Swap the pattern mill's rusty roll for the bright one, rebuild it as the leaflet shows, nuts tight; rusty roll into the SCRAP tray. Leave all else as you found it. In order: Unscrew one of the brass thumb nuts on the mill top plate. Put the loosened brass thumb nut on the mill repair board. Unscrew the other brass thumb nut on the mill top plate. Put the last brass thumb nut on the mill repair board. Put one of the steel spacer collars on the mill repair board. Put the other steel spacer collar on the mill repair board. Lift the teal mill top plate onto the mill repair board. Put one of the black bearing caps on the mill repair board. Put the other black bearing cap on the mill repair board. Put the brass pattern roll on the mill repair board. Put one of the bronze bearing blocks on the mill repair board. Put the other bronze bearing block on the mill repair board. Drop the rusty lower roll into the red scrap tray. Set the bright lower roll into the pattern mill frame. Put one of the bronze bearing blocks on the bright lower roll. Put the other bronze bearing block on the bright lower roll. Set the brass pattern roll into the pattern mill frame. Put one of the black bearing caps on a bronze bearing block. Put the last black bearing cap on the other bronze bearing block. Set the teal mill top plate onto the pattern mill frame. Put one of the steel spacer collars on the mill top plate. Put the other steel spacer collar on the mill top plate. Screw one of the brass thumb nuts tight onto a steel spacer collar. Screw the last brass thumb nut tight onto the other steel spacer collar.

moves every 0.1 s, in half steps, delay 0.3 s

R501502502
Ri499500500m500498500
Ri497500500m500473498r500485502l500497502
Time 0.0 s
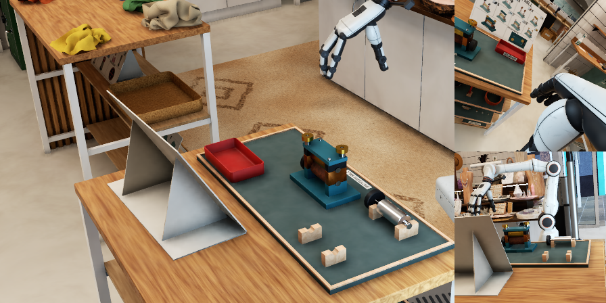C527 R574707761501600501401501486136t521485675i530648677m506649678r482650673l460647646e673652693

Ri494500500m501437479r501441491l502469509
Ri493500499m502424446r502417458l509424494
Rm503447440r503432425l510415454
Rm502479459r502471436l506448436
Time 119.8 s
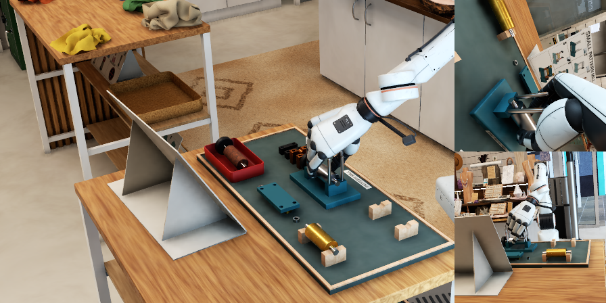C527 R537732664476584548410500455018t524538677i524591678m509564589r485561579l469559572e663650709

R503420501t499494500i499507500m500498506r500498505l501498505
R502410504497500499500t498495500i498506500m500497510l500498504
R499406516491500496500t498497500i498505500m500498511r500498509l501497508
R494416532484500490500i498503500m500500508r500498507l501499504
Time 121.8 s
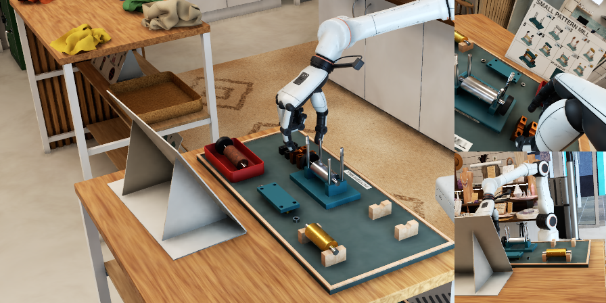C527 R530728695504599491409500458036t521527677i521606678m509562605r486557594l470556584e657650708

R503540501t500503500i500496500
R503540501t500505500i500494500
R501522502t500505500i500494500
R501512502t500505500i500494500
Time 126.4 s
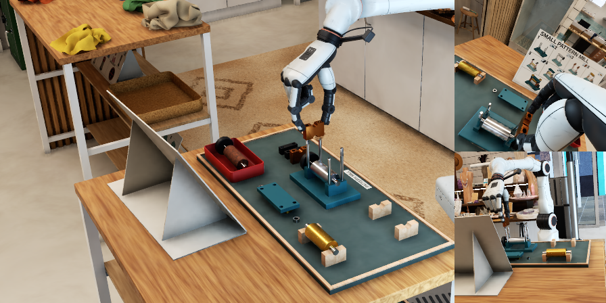C527 R533704673506599490410501457028t521532677i521599678m509564589r486561580l469559572e660650708

R502572504
R502570504
R502564504498500501500
R502552504
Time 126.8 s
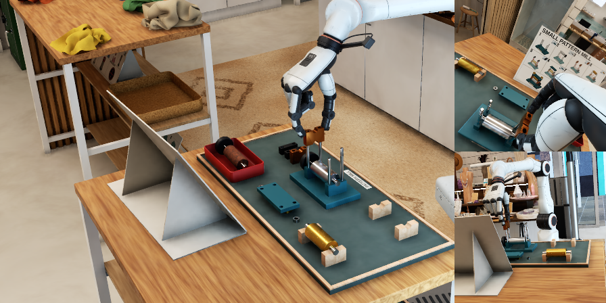C527 R533710673506599490410501457028t521532677i521599678m509564589r486561580l469559572e661650708

R502528504
R502510504500500500500
hold
hold
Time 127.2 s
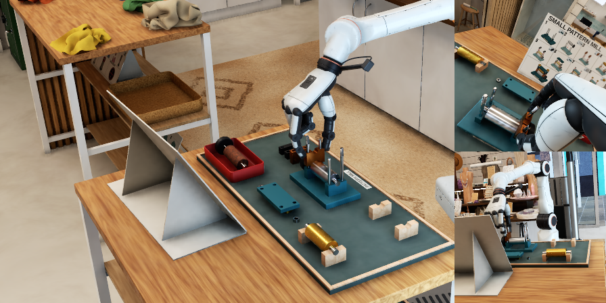C527 R533723673506599489410501456028t522532677i521599678m509564589r486561580l469559572e660650708

Rt500511498i502490498
R501502502t499500500i500500501
Rt500499500i500501500
R501498502t500499500i500501500
R504472503t500499500i500502500
R502438504t500498500i500502500
R500412513t500496500i500505500m500498506r500497504l501498503
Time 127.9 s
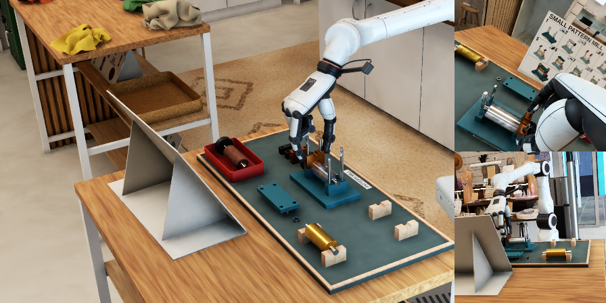C527 R533724674506599489410501456031t522530677i521601679m509564589r486561580l469559572e660650708

R496410527t500497500m500497510r500496505l501496505
R488440560i500502500m500497511r500498509l501498507
R482480591500500500500m499500509r500500506l500499505
R478520601500500500500t499500500m499501506r500500503
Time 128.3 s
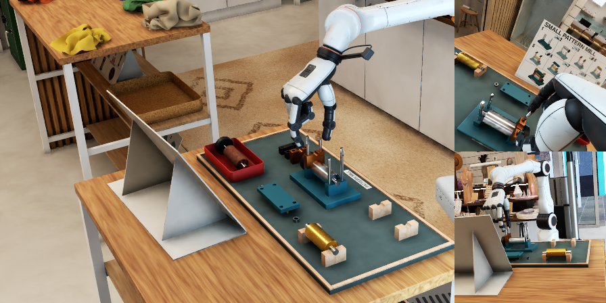C527 R533713675505599489410500457034t522528677i521604678m509563590r486560581l469559573e661650708

R481548593r500500503l500500502
R487580570503500501500m500501502l501500502
R491596548r500500503l501500502
R497590524m500500501r500500503l501500503
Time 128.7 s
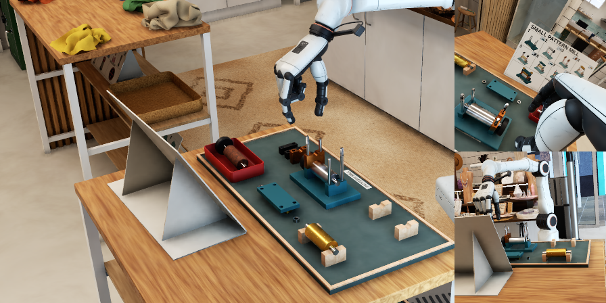C527 R529706691505599489410500457036t522526677i521606678m509561603r486558589l469556580e657650708

R501570511r500499502
R502538504
hold
R503502501
